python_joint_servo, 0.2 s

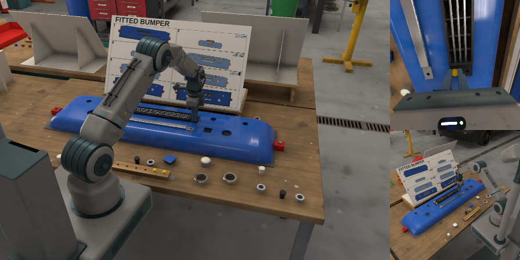R joints 8 54 5 75 -6 51 -100, 683 -51 85, 0 0 -100, 99 16 0, 13. Torso joints 577. Base. Camera -457 -559 890, 75 33 -57, 41 -91 0
arm.servo_j([0.133, 0.939, 0.089, 1.309, -0.097, 0.899, -1.748])
arm.gripper.move(0.013)
torso.move(0.577)
base.move(0.000, 0.000, 0.000)

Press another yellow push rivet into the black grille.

arm.servo_j([0.133, 0.940, 0.088, 1.309, -0.098, 0.898, -1.749])
arm.gripper.move(0.000)
